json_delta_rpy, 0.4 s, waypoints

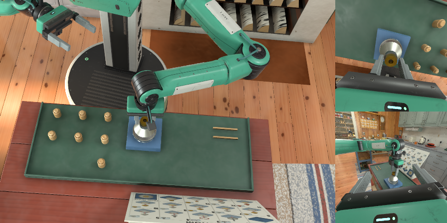R 408 38 317, 35 93 -7, 91 -32 25, 110. L 539 280 129, 0 -1 -100, 24 -97 1, 39. Base. Camera 1094 403 1233, -48 -5 -88, -22 97 7

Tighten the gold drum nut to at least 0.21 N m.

{"right": {"position": {"x": -0.2, "y": 0.5, "z": 0.1}}, "left": {"position": {"x": -0.7, "y": 0.2, "z": 0.1}, "rotation": {"roll": 0.4, "pitch": 0.3, "yaw": 52.1}}, "base": {"forward": 0.3, "left": 0.0, "turn_left": 0.0}}
